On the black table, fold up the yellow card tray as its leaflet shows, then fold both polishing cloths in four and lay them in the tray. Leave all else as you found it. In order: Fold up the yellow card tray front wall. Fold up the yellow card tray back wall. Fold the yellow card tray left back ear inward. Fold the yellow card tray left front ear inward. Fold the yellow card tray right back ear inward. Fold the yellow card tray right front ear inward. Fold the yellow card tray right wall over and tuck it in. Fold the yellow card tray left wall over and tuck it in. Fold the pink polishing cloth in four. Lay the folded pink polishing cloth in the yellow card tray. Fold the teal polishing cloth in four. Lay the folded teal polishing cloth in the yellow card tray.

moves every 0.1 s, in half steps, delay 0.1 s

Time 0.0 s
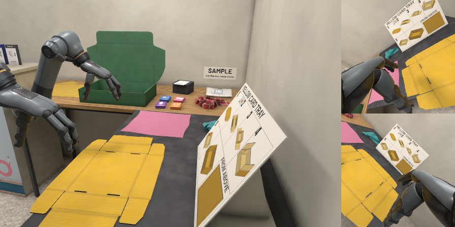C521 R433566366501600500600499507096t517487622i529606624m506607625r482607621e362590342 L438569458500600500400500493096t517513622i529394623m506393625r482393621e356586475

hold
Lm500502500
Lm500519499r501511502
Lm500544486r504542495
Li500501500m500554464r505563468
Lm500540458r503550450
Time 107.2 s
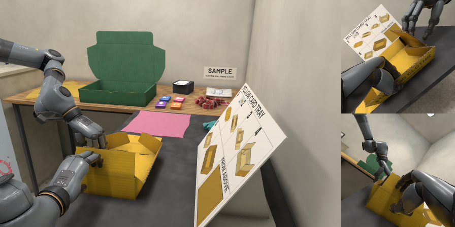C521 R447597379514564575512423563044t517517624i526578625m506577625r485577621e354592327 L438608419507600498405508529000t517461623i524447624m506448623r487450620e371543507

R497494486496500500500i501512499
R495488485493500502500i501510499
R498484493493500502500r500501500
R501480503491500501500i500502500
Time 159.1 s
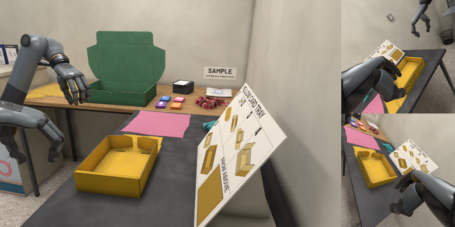C521 R431569358506600504591493540041t517518623i526576625m506576625r485576621e354594340 L419567442518597485422523559033t517478623i526429625m506428624r485428620e342592441

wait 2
R504502501499506502500e503498493 L501502513495510496500e500502517
R509504504499512504500e506498483 L505504527491520490500e499506536
R512506507497514503500e510496480 L506508536489524489500e499506547
R512506509497514503500e511496483 L505508538489524489500e501504548
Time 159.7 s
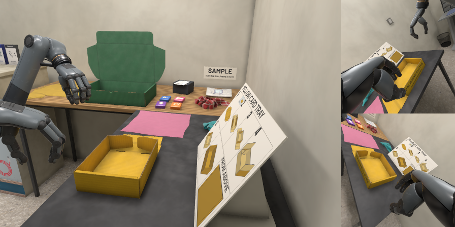C521 R432570359505600503594494535041t517518623i526576625m506576625r485576621e355593337 L420568445520596480429529565033t517478623i526429625m506428624r485428620e342593447

R512506507499514504500e511496483 L506506536489524489500e501502549
R511506504499514504500e513494483 L506506534489524489500e500500551
R511506504499514504500e513494483 L505506532489524489500e497498552
R511506504499512504500e512494485 L503504531489522489500e496496552
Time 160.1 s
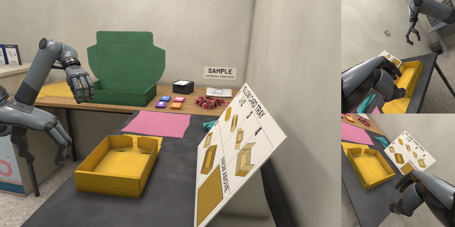C521 R435571360502600501597498525041t517518623i526576625m506576625r485576621e358592334 L421569453523592468445539573033t517478623i526429625m506428624r485428620e342593458

R509504504497510503500e512494492 L505504527490518492500e494494551
R507502503497510501500 L504504523491516495500e493494547
R504502501499506502500 L501504513e496496528
hold
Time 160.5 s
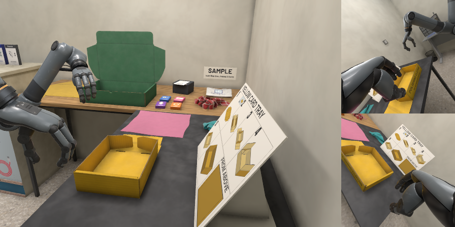C521 R436572361500600500598500517041t517518623i526576625m506576625r485576621e360591333 L422570458523588459457547577033t517478623i526429625m506428624r485428620e341592467

L500500500500500500500
hold
hold
L500500500
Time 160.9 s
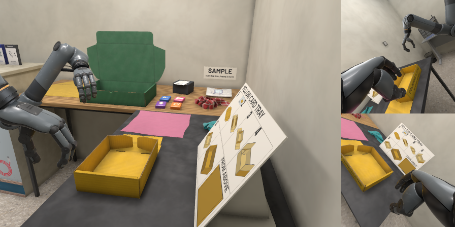C521 R436572361500600500599500517041t517518623i526576625m506576625r485576621e360591333 L422570458523588459457547577033t517478623i526429625m506428624r485428620e341592467

L501500498
R501502498
hold
hold
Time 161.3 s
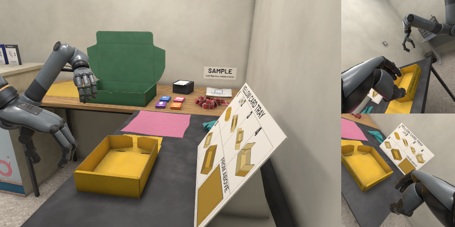C521 R437573361500600500598500517041t517518623i526576625m506576625r485576621e360591333 L422570458523588459457547577033t517478623i526429625m506428624r485428620e341592467

hold
B500500502
B500500508
B500500517
B500500527
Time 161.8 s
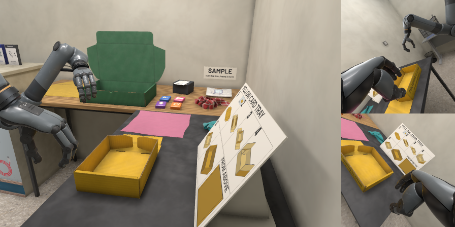C521 R437573363500600500598500519041t517518623i526576625m506576625r485576621e361591334 L421570460523588459455547576033t517478623i526429625m506428624r485428620e340592468

R499498504 B500500535
B500500543
L497500501 B500500550
L497500501 B500500557
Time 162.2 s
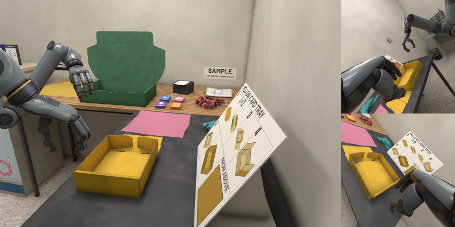C521 R440572379500600500595500531041t517518623i526576625m506576625r485576621e368591340 L412570473528588462447547570033t517478623i526429625m506428624r485428620e330592471

B500500563
R499500502 L499500502 B500500569
B500500574
B500500578
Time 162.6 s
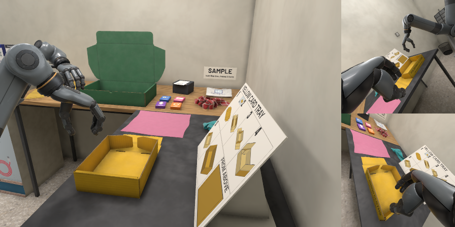C521 R441573405500600500587500549041t517518623i526576625m506576625r485576621e378591353 L395570491535588469434547558033t517478623i526429625m506428624r485428620e315592473

B500500581
R500500500 B500500583
B500500584
B500500585
